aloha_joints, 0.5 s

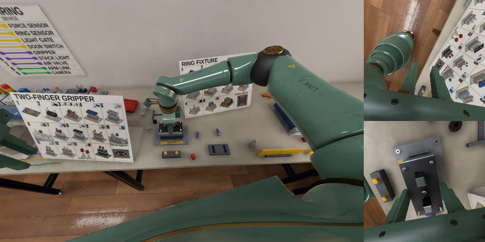R joints 94 18 -108 93 -117 85 -26, 453 -49 90, 0 0 -100, 98 -21 0, 55. L joints 137 73 -113 137 150 -115 9, 304 290 296, -1 0 -100, 100 -3 -1, 24. Torso joints 375. Base. Camera 126 -18 553, 59 -15 -80, -25 -97 0
[2.399, 1.270, -1.967, 2.390, 2.613, -2.006, 0.153, 0.22, 1.641, 0.306, -1.879, 1.630, -2.049, 1.489, -0.457, 0.50, 0.375, 0.000, 0.000, 0.000]

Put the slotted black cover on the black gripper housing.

[2.399, 1.269, -1.967, 2.389, 2.612, -2.006, 0.153, 0.22, 1.634, 0.299, -1.882, 1.617, -2.049, 1.486, -0.462, 0.41, 0.375, 0.000, 0.000, 0.000]
